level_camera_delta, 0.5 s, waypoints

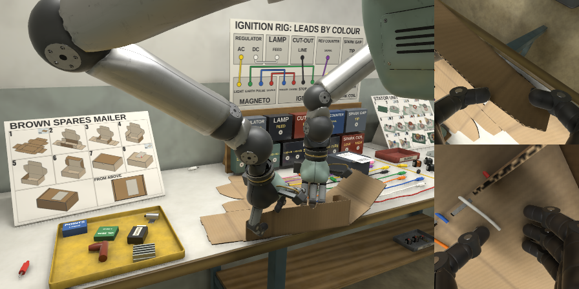R 272 396 805, 0 100 0, -30 0 -95, 38, tips 0 -29 144, 23 27 145, 0 26 145, -23 25 145. L 131 356 660, 27 88 38, -65 46 -61, 39, tips 0 33 129, 23 -102 130, 0 -24 128, -23 -101 131. Base. Camera 416, 0 25 97, 100 1 0

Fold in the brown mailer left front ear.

R505515497500499500505t500498501i500502502m500503502r500504501 L514495533500542501509t500500500i500500500m500492503r500497497 B500500499
